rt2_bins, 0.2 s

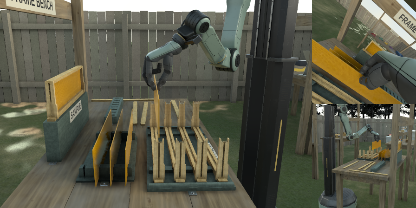R 564 243 258, 9 -2 -100, 97 -24 10, 0, tips 20 47 148, 31 65 150, 9 64 149, -14 48 72. Base. Camera 851 1151 440, -29 -92 -26, -95 30 0

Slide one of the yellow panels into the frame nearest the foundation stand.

0 128 128 123 126 127 129 254 128 128 128 128 128 128 128 128 128 128 128 128 128 128 128
